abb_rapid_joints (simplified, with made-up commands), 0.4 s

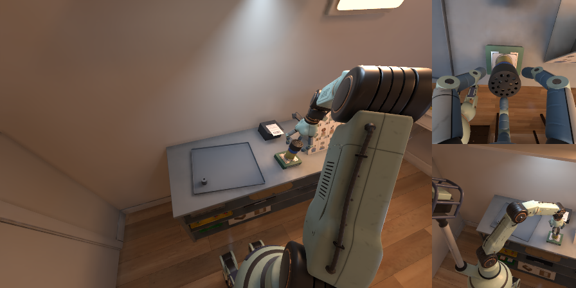R joints 42 33 86 6 54 72, 407 -371 957, 0 -1 -100, -46 -89 1, 72, tips 0 -44 147, 38 22 146, -38 22 147. Torso joints 268. Base. Camera 48 187 1515, 64 -20 -74, -30 -95 0
MoveAbsJ [41.5,33.0,86.2,6.4,54.3,72.3], v10, fine, tool0;
g_MoveTo 72.0;
Set_thumb [0.0,-43.9,146.9];
Set_index [38.0,21.7,146.3];
Set_middle [-38.4,22.2,146.9];
Set_torso [267.9];
Set_base [0.0,0.0,0.0];

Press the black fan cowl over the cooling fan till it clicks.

MoveAbsJ [42.0,30.0,83.6,6.0,60.0,72.6], v150, fine, tool0;
g_MoveTo 72.3;
Set_index [38.1,21.8,146.3];
Set_middle [-38.2,22.2,146.9];
Set_base [-0.2,0.0,0.0];
